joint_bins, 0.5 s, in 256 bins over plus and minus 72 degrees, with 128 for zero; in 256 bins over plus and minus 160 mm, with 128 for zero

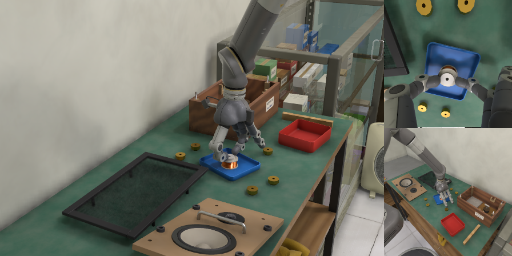R joints -23 55 -33 107 49 41 56, 580 -14 34, 3 6 -100, -44 -90 -7, 30, tips 0 -28 158, 30 121 160, 0 25 160, -30 121 161. Torso joints 843. Base. Camera 378 1218 683, 22 -88 -41, -97 -24 -1

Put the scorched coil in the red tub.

126 124 125 129 124 131 130 51 128 128 128 128 129 127 128 128 128 128 128 128 128 128 128 128
